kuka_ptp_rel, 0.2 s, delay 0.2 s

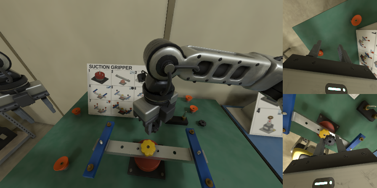R joints 96 18 -79 118 -79 99 -123, 303 -13 192, 1 -1 -100, 69 -72 1, 35. L joints 116 91 -104 117 -85 101 -98, 329 411 171, 0 0 -100, 82 -57 0, 54. Torso joints 418. Base. Head 5 38. Camera 126 8 455, 79 7 -61, 9 -100 0

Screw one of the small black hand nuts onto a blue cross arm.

R: PTP_REL {A1 0.15, A2 -9.40, A3 -1.15, A4 -8.04, A5 -1.50, A6 -0.55, A7 -4.38}
R: GRIP(19.4)
